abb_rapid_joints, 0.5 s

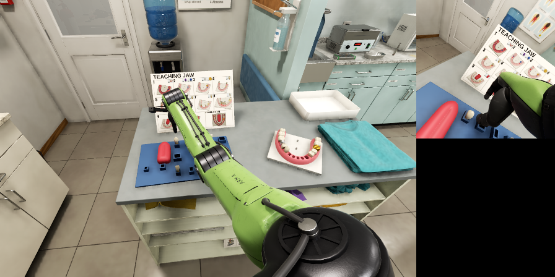R joints 53 20 52 -71 22, 711 -395 131, 1 2 -100, 83 -55 0, 23, tips 15 20 125, 15 74 126, 7 43 74, -10 40 66. Torso joints 780. Base. Head -42 42. Camera 112 -56 662, 55 -50 -67, -67 -74 0
MoveAbsJ [52.9,19.9,52.0,-71.5,21.6], vmax, fine, tool0;
g_MoveTo 23.4;
Set_thumb [15.0,20.1,124.6];
Set_index [15.3,73.7,125.8];
Set_middle [6.6,43.3,74.1];
Set_ring [-10.0,40.3,65.7];
Set_torso [780.3];
Set_base [0.0,0.0,0.0];
Set_head [-41.9,42.0];

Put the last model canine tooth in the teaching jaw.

MoveAbsJ [52.1,18.8,43.8,-62.2,21.5], vmax, fine, tool0;
g_MoveTo 23.1;
Set_thumb [15.1,19.8,124.6];
Set_index [15.3,73.6,125.8];
Set_middle [6.6,43.3,74.2];
Set_ring [-10.0,40.4,65.2];
Set_base [0.1,0.0,0.0];
